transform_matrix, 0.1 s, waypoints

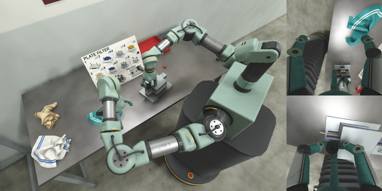R 474 61 127, 0 0 -100, -46 -89 0, 23, tips 0 -28 146, 16 8 145, -11 6 146. L 448 362 209, 0 0 -100, 93 38 0, 142, tips 0 82 147, 71 -41 147, -71 -41 147. Base. Camera 83 548 913, 39 -41 -82, -77 -63 -5
right matrix: 0.889 -0.457 -0.001 0.474 -0.457 -0.889 -0.003 0.061 0.001 0.003 -1.000 0.127; gripper: 0.023; thumb: 0.000 -0.028 0.146; index: 0.016 0.008 0.145; middle: -0.011 0.006 0.146
left matrix: -0.378 0.926 0.000 0.448 0.926 0.378 -0.003 0.362 -0.003 -0.001 -1.000 0.209; gripper: 0.142; thumb: 0.000 0.082 0.147; index: 0.071 -0.041 0.147; middle: -0.071 -0.041 0.147
base: 0.000 0.000 0.000

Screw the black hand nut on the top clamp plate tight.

right matrix: 0.890 -0.456 -0.004 0.475 -0.456 -0.890 -0.004 0.059 -0.002 0.005 -1.000 0.127; gripper: 0.008; thumb: -0.001 0.006 0.126; index: -0.008 -0.011 0.127; middle: 0.015 -0.019 0.120
left matrix: -0.389 0.921 0.003 0.448 0.921 0.389 -0.005 0.362 -0.006 0.001 -1.000 0.209
base: 0.000 0.000 -0.001
